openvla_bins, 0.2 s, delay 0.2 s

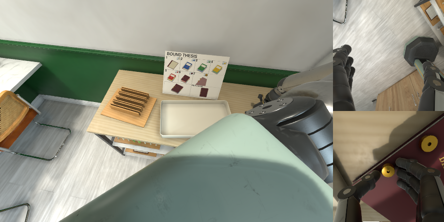R 555 40 824, 0 52 85, 99 10 -6, 30, tips 0 -25 145, 23 22 147, 0 23 147, -23 23 146. L -669 293 313, 0 53 85, 85 -44 27, 126, tips 0 76 145, 23 -74 147, 0 -74 147, -23 -74 147. Base. Head -32 58. Camera 1553, 0 -52 -85

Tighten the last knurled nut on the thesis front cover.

128 128 128 128 128 128 53 128 130 128 128 126 128 128 126 128 128 127 128 128 128 128 128 128 128 255 128 128 128 128 128 128 128 128 128 128 128 128 128 128 128 128 128
